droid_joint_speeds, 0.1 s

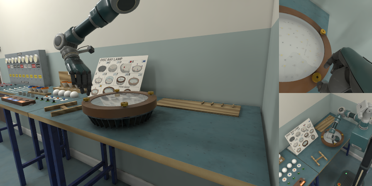R joints 81 15 -116 108 87 -100 -156, 351 -50 129, 1 0 -100, -29 -96 0, 23, tips 15 21 124, 15 73 125, 7 44 74, -10 40 66, -21 39 60. Torso joints 820. Base. Camera -85 -577 249, 83 52 -21, 52 -85 -5

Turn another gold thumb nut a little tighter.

[-0.01, -0.02, 0.00, -0.03, -0.01, 0.00, -0.01, 0.77, 0.000, 0.000, 0.000, 0.000, 0.000, 0.000, 0.000, 0.000, 0.000, 0.000, 0.000, 0.000, 0.000, 0.000, 0.000, -0.001, 0.000, 0.000, 0.00]
